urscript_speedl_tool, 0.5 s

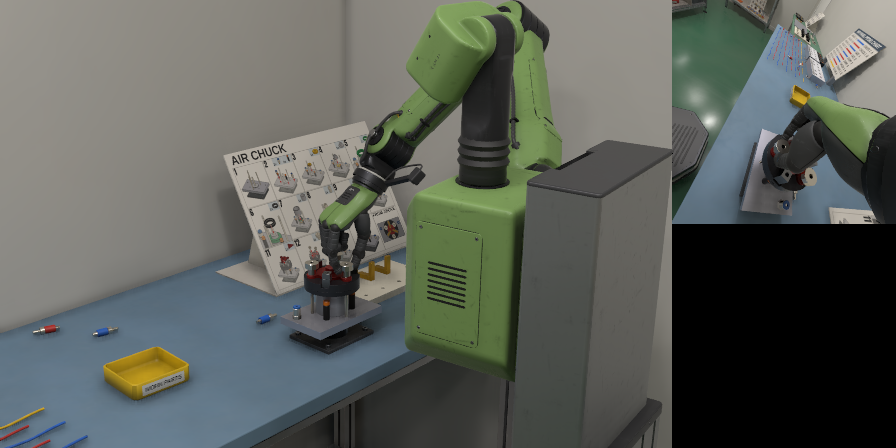R 16 629 1624, 1 100 -1, -84 0 -55, 10, tips 14 30 124, 16 65 126, 7 45 69, -10 42 61. Base. Camera 778, 0 32 95, 100 0 0

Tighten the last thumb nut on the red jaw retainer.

speedl(in_tool([0.000, 0.000, 0.000, 0.00, 0.00, 0.00]), a=5)
rq_move(232)
set_thumb([-0.032, 0.009, 0.000])
set_index([0.033, -0.007, 0.000])
set_middle([0.000, 0.000, 0.000])
set_ring([0.000, 0.000, 0.000])
set_base([0.000, 0.000, 0.000])
